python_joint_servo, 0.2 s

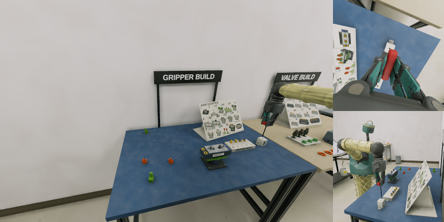R joints 135 53 30 60 -57 -86 -111, 797 -723 185, 0 0 -100, -98 -21 0, 19. Torso joints 524. Base. Camera 144 -5 559, 92 -3 -39, -3 -100 0
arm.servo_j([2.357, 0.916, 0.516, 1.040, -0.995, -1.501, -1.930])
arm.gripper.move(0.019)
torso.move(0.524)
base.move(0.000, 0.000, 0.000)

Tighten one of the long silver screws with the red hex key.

arm.servo_j([2.452, 0.934, 0.512, 1.181, -1.022, -1.518, -1.942])
arm.gripper.move(0.000)
